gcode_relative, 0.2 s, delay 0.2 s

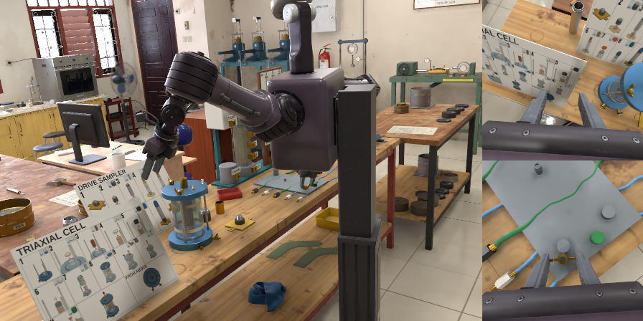R 219 -613 41, 27 -30 -91, -75 -66 0, 40. L 457 245 376, 50 0 -87, 0 -100 0, 50. Base. Camera -298 1284 759, 39 -88 -28, -92 -38 -8

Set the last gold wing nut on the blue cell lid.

T1 G91 G1 X26.2 Y25.1 Z30.0 A0.0 B-0.1 C4.2 S30.6
T2 G91 G1 X-0.6 Y0.5 Z0.1
